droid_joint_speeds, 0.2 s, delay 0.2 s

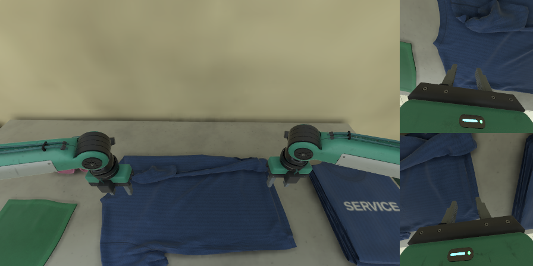R joints 73 62 -89 128 74 -84 67, 435 -263 925, 0 -1 -100, 0 -100 1, 46. L joints 80 62 -99 133 75 -81 72, 405 254 928, -1 0 -100, -1 -100 0, 46. Torso joints 682. Base. Head 0 46. Camera 142 1 1474, 69 0 -72, 0 -100 0

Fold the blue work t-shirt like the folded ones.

[0.00, -0.04, 0.00, -0.09, 0.02, 0.01, -0.05, 0.59, -0.01, -0.03, 0.00, -0.09, 0.03, 0.01, -0.05, 0.58, 0.000, -0.234, -0.022, 0.00, 0.00, 0.00]
